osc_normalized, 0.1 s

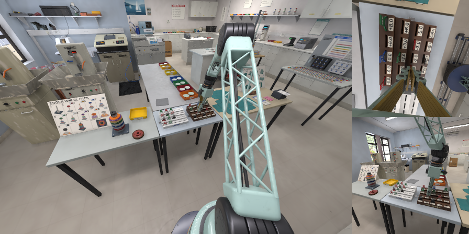R 867 -348 84, 0 17 -99, -100 0 0, 2. Camera 60 182 786, 72 -25 -65, -33 -94 0

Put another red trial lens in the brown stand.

[0.000, 0.000, 0.000, 0.000, 0.000, 0.000, 0.81]
